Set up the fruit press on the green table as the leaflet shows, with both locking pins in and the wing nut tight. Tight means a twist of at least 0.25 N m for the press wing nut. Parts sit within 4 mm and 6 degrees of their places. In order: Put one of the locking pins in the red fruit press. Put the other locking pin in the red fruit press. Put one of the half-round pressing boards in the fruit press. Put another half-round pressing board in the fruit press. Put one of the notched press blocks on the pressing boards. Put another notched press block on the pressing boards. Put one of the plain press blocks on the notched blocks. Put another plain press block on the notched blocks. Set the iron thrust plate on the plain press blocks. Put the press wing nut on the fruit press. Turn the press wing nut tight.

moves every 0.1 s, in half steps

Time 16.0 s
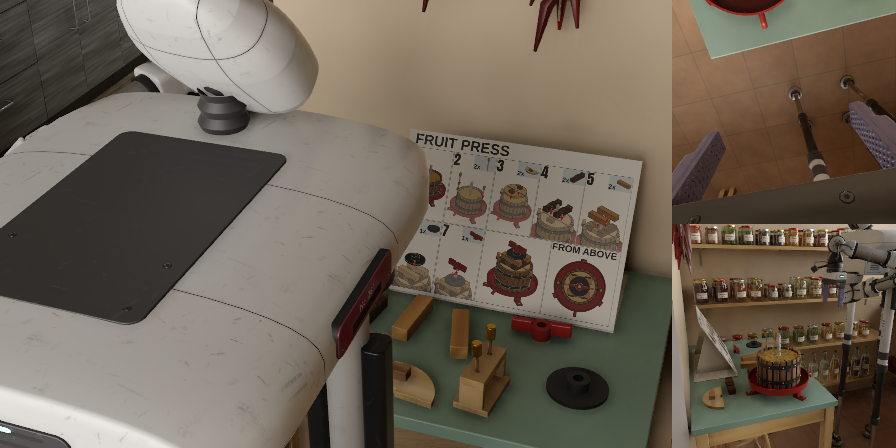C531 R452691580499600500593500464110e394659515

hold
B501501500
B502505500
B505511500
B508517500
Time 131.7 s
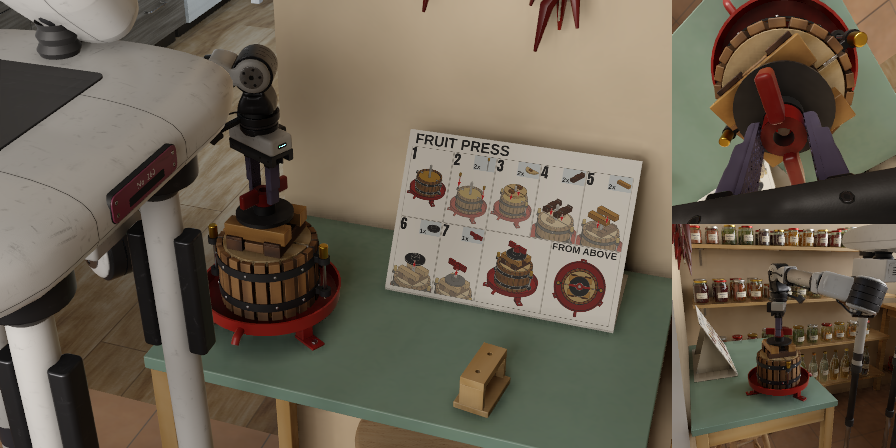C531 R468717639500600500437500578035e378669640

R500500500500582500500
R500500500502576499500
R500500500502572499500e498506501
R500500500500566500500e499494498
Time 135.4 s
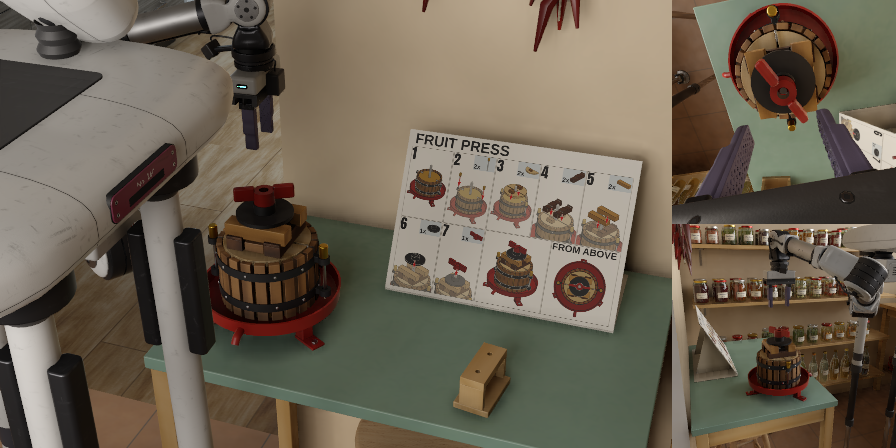C531 R468689639500600500531500595056e381657638

hold
hold
hold
hold
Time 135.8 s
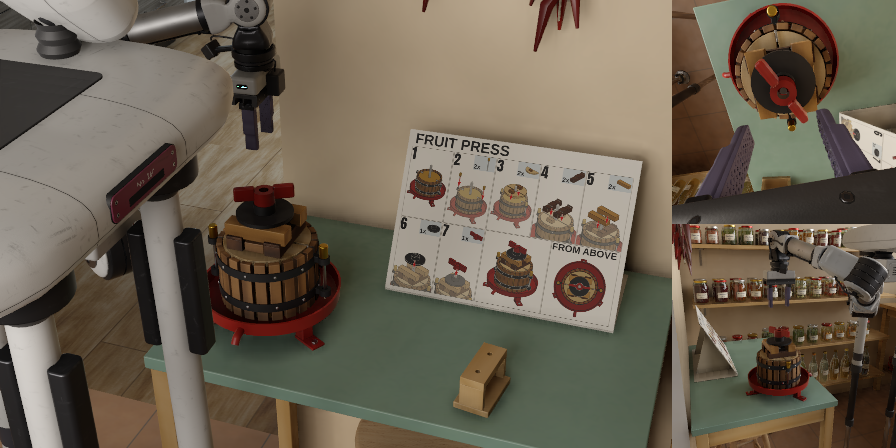C531 R468689639500600500531500595056e381657638

hold
hold
hold
hold
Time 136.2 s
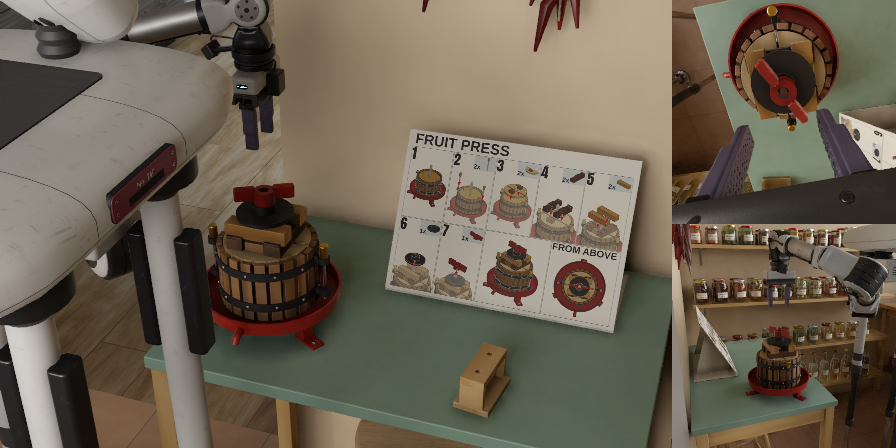C531 R468689639500600500531500595056e381657638

done
